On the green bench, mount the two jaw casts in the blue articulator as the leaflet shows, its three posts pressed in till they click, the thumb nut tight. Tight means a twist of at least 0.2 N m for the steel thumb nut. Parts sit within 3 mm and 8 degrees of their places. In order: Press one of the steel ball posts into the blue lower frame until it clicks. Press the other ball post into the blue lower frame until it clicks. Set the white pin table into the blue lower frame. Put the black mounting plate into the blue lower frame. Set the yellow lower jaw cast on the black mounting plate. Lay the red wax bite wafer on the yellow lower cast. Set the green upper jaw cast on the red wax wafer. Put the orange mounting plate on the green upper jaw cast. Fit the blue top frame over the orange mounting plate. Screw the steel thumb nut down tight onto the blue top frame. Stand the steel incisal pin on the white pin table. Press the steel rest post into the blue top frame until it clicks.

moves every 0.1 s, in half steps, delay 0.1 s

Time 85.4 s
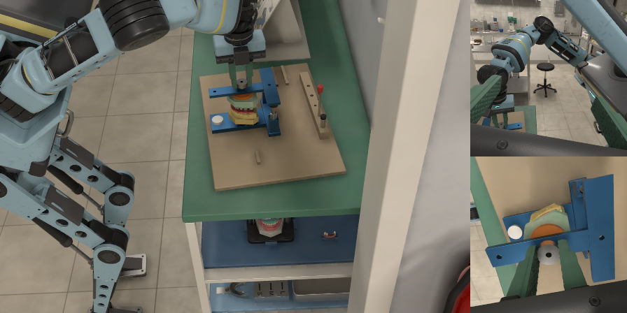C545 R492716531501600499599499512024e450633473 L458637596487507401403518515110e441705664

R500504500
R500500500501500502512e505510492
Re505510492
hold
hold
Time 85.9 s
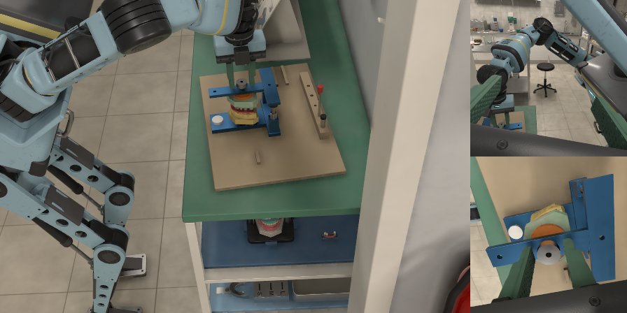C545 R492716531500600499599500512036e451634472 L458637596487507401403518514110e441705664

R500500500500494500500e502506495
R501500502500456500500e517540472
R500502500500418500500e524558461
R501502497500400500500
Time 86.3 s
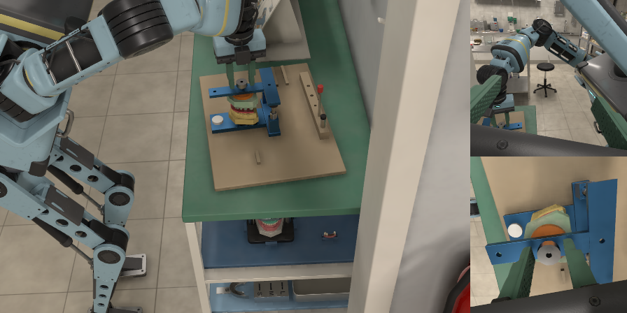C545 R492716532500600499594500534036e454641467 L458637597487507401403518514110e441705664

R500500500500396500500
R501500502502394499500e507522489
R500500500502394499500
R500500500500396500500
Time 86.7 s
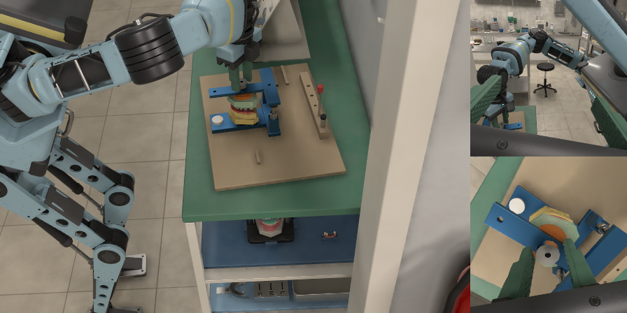C545 R492716532501600500543500590036e456647464 L458638597487507401403518514110e441705664

R500500500500396500500e507518495
R500502500500396500500
R498500501501396502500
R499502498501394502500e504518494
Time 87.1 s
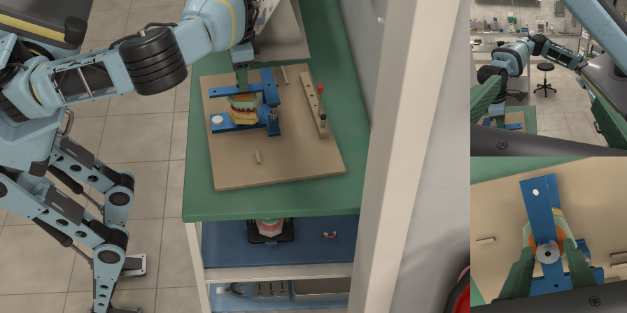C545 R492716532501600500467500594036e457652463 L458637596487507401403518514110e441705664

R502500499500396500500
R500500500500396500500
R500500500500396500500e504512499
R500502500500396500500
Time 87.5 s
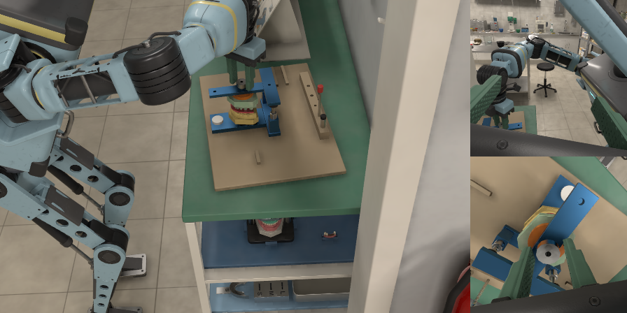C545 R492716531500600500410500544036e458655462 L458637596487507401403518515110e441705664

R499500503500394500500
R500502500500394500500e504514499
R500500500500394500500
R500500500500396500500
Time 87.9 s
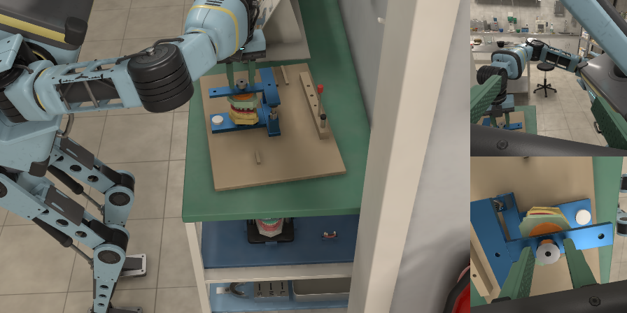C545 R492716531500600499406500467036e459658461 L458637596487507401403518514110e441705664

R500500500501396502500e501510497
R500500500501394502500
R500500500500396500500
R500500500502396499500e503510497
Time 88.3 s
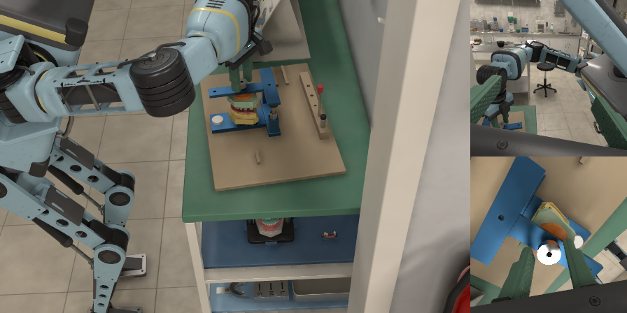C545 R492716532500600499457499410036e459661461 L458637596487507401403518515110e442705664

R499500498500402500500
R500500500500438500500
R500502500
hold
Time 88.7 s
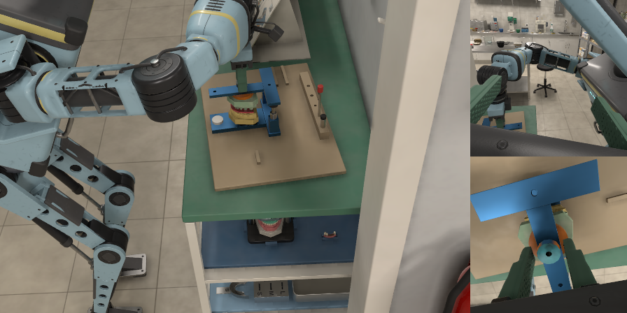C545 R492716532500600499512499401036e460663461 L458637596487507401403518514110e441705664

hold
R500500500500500500500
R502500499500498500464
hold
hold
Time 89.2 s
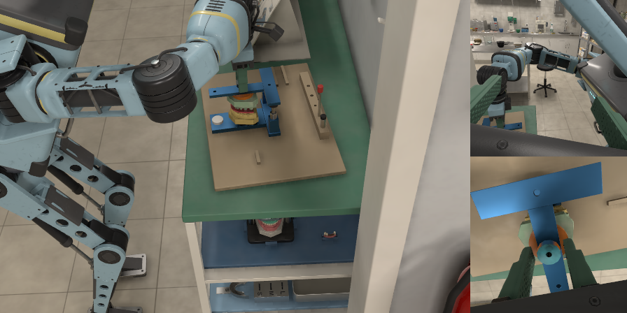C545 R492716531500600499513499401025e460663461 L458637596487507401403518514110e441705664

hold
hold
R500506500
R500510500500506500500
R500510500500542500500
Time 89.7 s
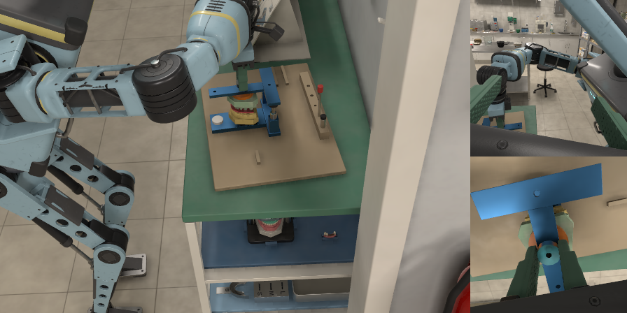C545 R492716531500600499511499401024e460663461 L458637596487507401403518515110e441705664

R500510500500582500500e500490500
R500510500500602500500e498488501
R500510500500606500500e498492501
R500510500500608500500e498492501
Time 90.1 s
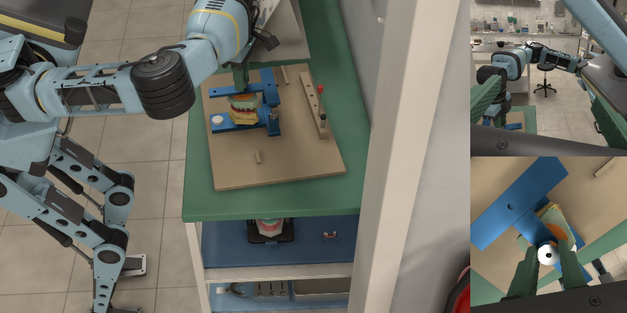C545 R492716531500600500438500421024e459660461 L458637596487507401403518515110e441705664

R501510502500606500500e499492503
R501510502500606500500e499492503
R501510502500606500500e500492504
R501510502500606500500e500492504
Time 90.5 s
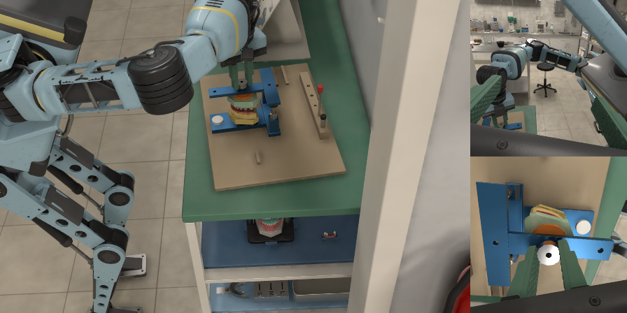C545 R492716531500600500401500488024e458658461 L458637596487507401403518515110e441705664

R501510502500604500500e497486503
R501510502500606500500
R501510502499606498500
R501510502500606500500e497488503
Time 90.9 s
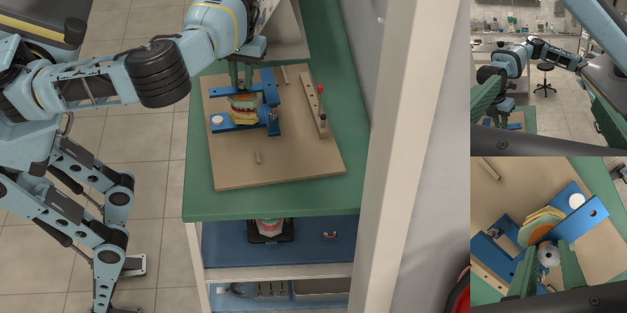C545 R492716531500600500421501562024e458655462 L458637596487507401403518515110e441705664

R501510502500606500500e495482504
R501510502500604500500e496482508
R501510502500604500500
R500510500500606500500
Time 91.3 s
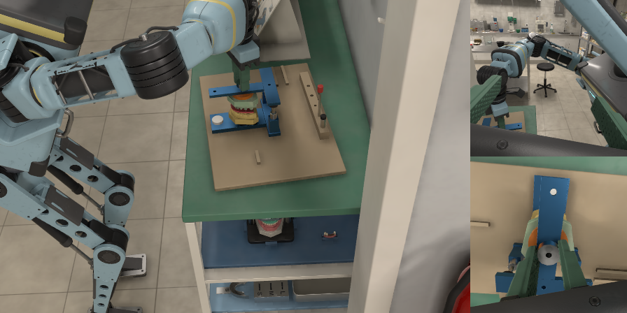C545 R492717531500600500478500597024e457650463 L458637596487507401403518515110e441705664

R500508500500606500500e496484508
R500508500500606500500e495480510
R500510500498606501500e495482510
R500508500498606501500e495484510
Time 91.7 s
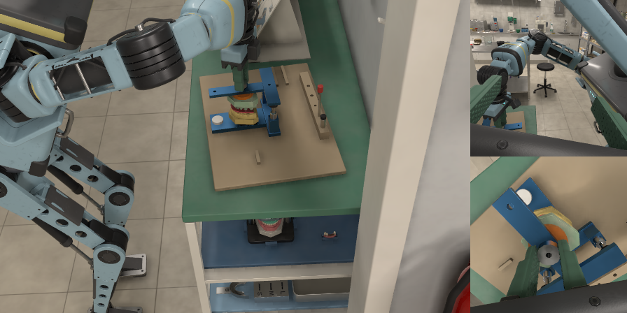C545 R492717532501600500553500585024e456646465 L458637596487507401403518514110e441705664

R502508499500606500500e495484510
R500508500500606500500e494480513
R500508500500600500500e492476514
R500508500500564500500e497488510
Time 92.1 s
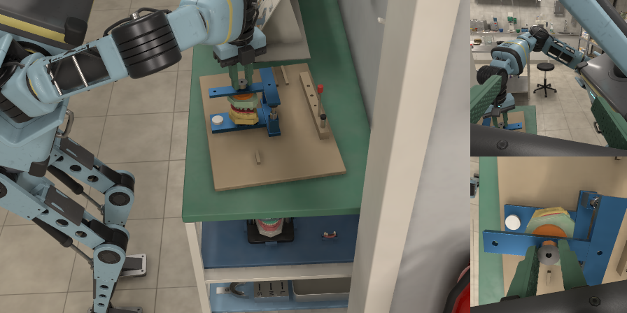C545 R492717532501600500597499525024e454641467 L458637596487507401403518515110e441705664

hold
hold
R500508500500502500500
hold
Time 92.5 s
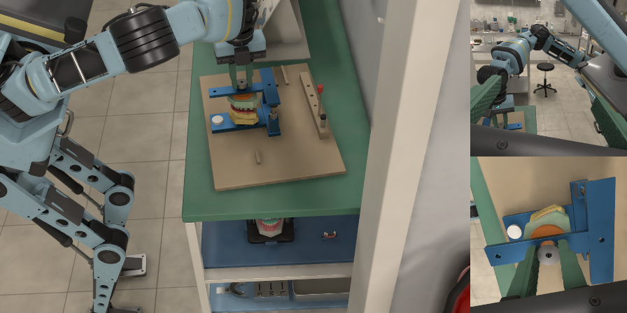C545 R492717532501600499599499515024e454641467 L458637596487507401403518514110e441705664

hold
R500504500
R500500500500500500512
hold
hold
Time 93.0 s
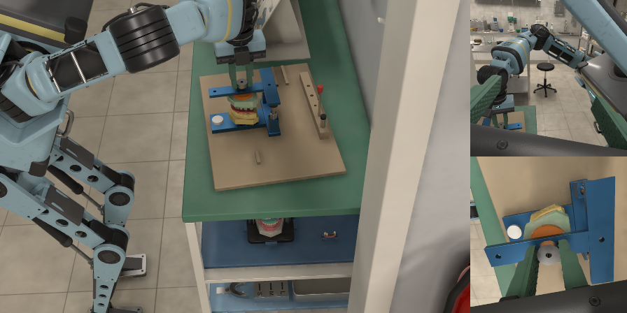C545 R492717532501600499599499515036e454641467 L458637596487507401403518515110e441705664

hold
R500500500501492502500
R500500500501456502500
R500500500500418500500e507520491
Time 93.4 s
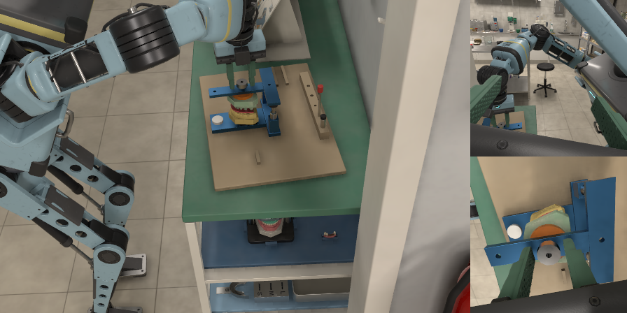C545 R492717532500600500598500521036e454642467 L458637596487507401403518514110e441705664

R500502500500400500500
R500500500500396500500e507520491
R500500500500394500500
R500500500500394500500e505518492
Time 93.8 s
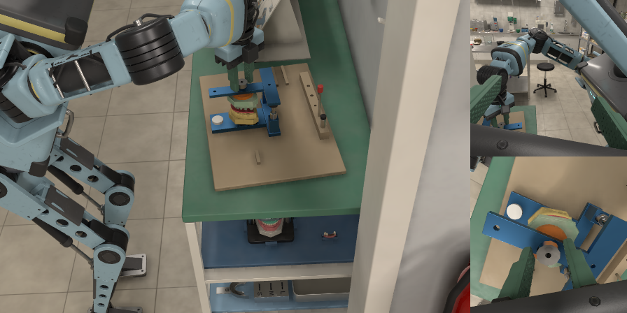C545 R492716532501600499549500587036e456647465 L458637596487507401403518514110e441705664

R500504500501396502500
R500500500501394502500e504516494
R500500500500396500500
R500500500500396500500
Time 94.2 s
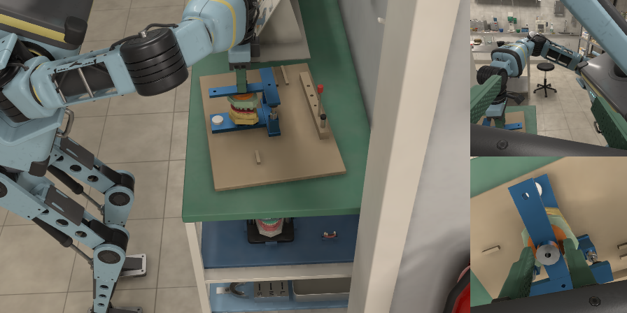C545 R492717532500600500483500599036e457651463 L458637596487507401403518514110e441705664

R500502500500394500500e504518492
R500500500501394502500
R500500500501394502500
R500500500500396500500e504512499
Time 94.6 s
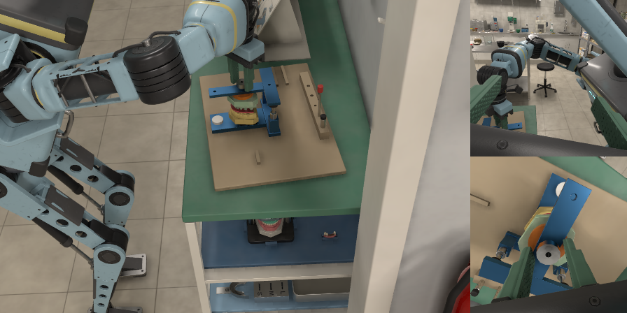C545 R492716532500600500413500549036e458656462 L458637596487507401403518514110e441705664

R500500500502396499500
R498500501500394500500
R500502500500396500500e503516497
R500500500500396500500
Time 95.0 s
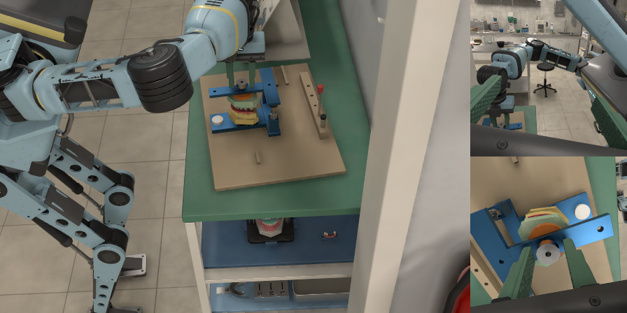C545 R492717532500600500401500483036e459659461 L458637596487507401403518514110e441705664

R500500500500394500500e503508501
R500500500501396502500
R500500500501396502500
R500502500500394500500e501510497
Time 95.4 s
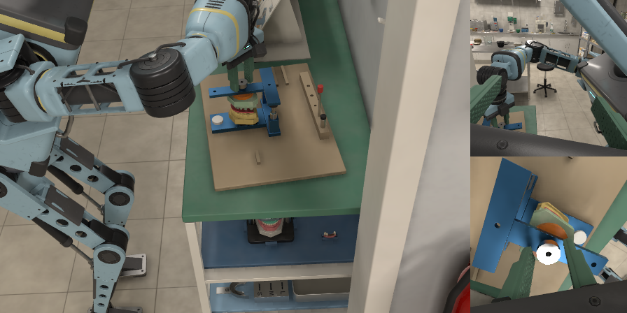C545 R492716532500600499450499413036e459662461 L458637596487507401403518514110e441705664

R500500500502396499500
R500498500500402500500
R499502498500438500500
hold
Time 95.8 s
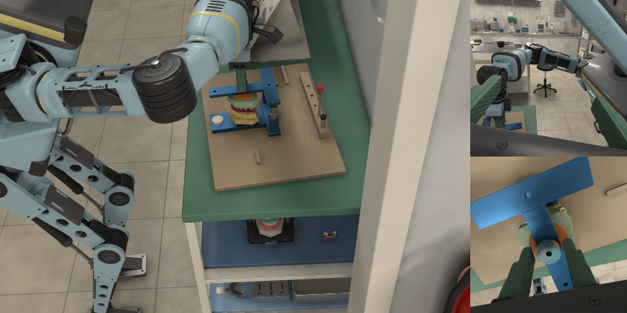C545 R492716531500600499514499401036e460664461 L458637596487507401403518514110e441705664

R500500500
hold
hold
R502500499500500500500
R502500499500498500464
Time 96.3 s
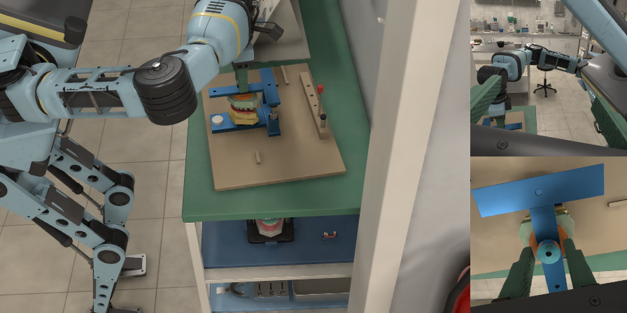C545 R492716531500600499515499401036e460664461 L458637596487507401403518515110e441705664

hold
hold
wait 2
R500504500
R500510500500506500500e501498502
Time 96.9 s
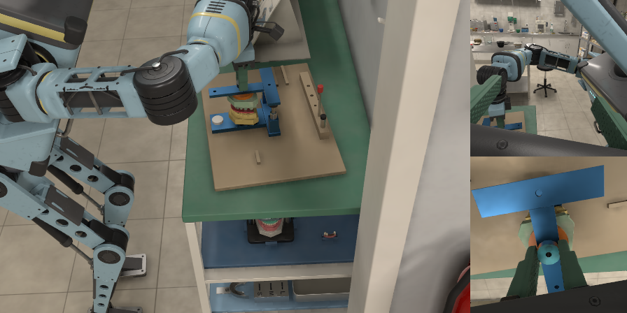C545 R492716531500600499516499401024e460664461 L458637596487507401403518515110e441705664

R500510500500544500500e500492500
R500510500500584500500e500492500
R500510500500602500500e500492500
R500510500500606500500e497492499
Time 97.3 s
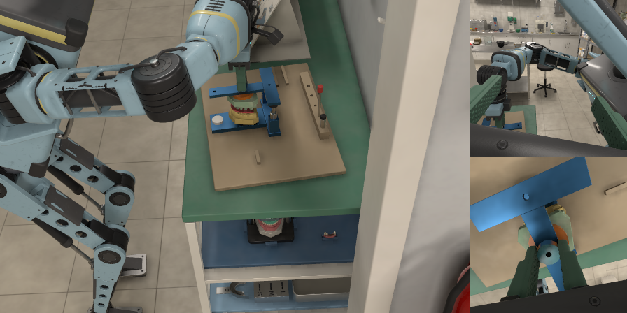C545 R492716531500600499475500403024e459661461 L458637596487507401403518515110e442705664

R500510500500606500500e499492503
R500510500500606500500e498492501
R500510500500606500500e498492501
R500510500498608501500e500492504
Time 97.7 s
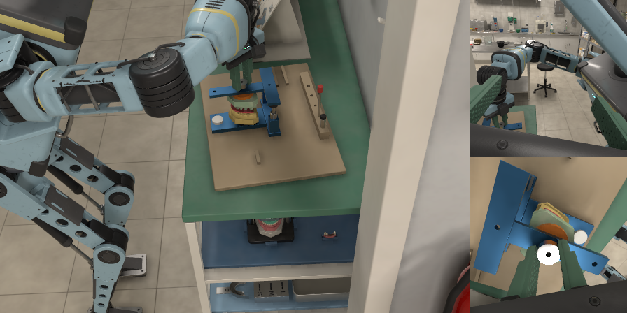C545 R492717531500600500414500449024e459659461 L458638596487507401403518514110e441705664

R500510500498606501500e500492504
R500510500500606500500e499492503
R500510500500606500500e498492501
R500510500500606500500e498486505
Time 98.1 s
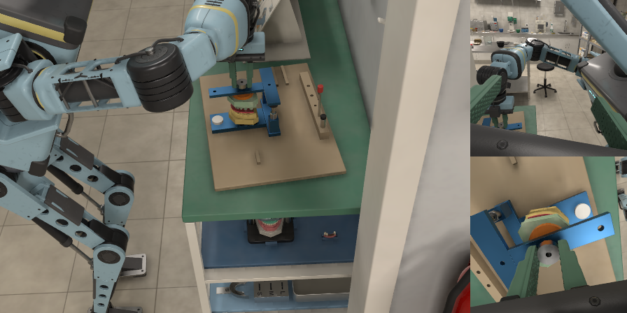C545 R492717531500600500403500525024e458656462 L458638596487507401403518515110e441705664

R500510500500606500500
R500510500500608500500
R500510500498608501500e498488505
R500510500498606501500e496484506
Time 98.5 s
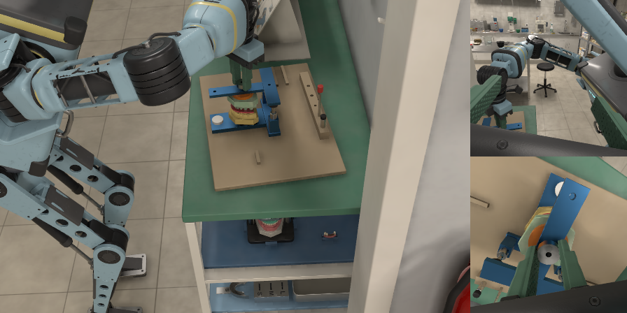C545 R492717531500600500458500591024e457653462 L458637596487507401403518515110e441705664

R500510500500606500500e496484506
R500510500500606500500e496484506
R500510500500606500500e496484508
R500510500500606500500e496484508
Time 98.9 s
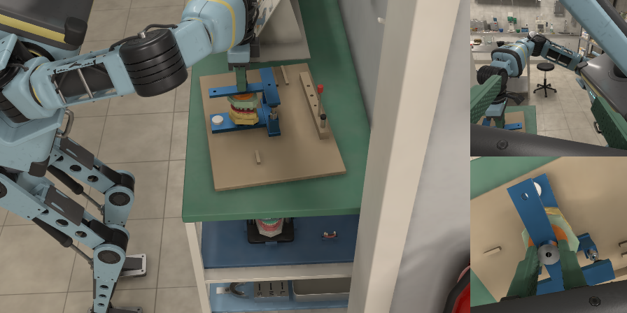C545 R492717531501600500524500597024e456649464 L458637596487507401403518515110e441705664

R500510500498608501500e495482510
R500510500500606500500e495482510
R500510500500608500500e493480511
R500510500500600500500
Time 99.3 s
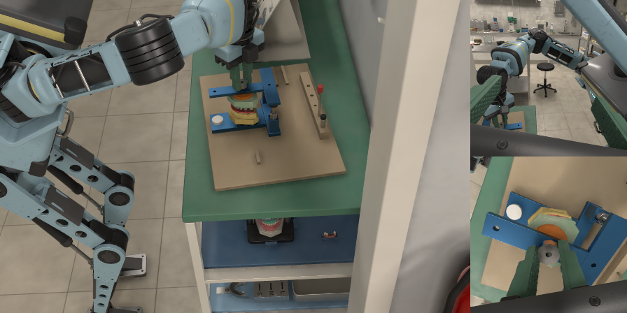C545 R492717532501600500586499551024e455644466 L458637596487507401403518515110e441705664

R500510500498564501500
hold
R500510500500504500500
hold
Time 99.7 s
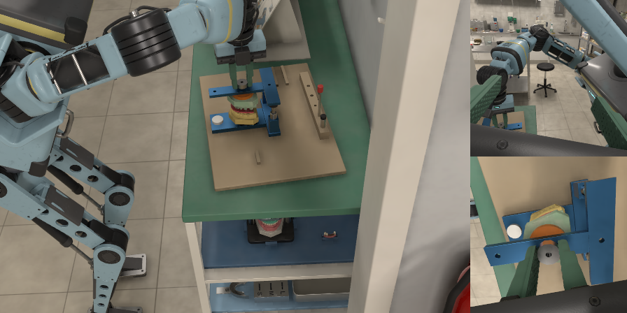C545 R492717532501600499599500516024e454642467 L458637596487507401403518515110e441705664

R500508500
R500504500
R500500500500500500512
hold
hold
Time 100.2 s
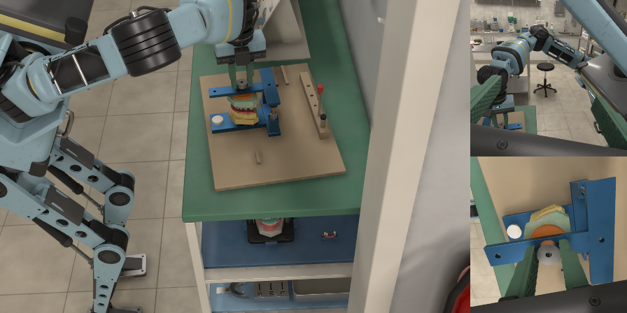C545 R492717532501600499599499516036e454642467 L458637596487507401403518514110e441705664

hold
R500500500500494500500
R500500500500458500500
R500500500501418502500e505516492
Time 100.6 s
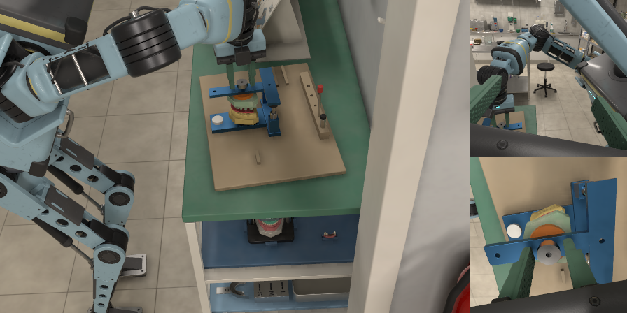C545 R492717532501600499596499528036e455643466 L458637597487507401403518514110e441705664

R500500500501398502500
R501500502500396500500
R500502500500396500500e505518492
R500502500500394500500
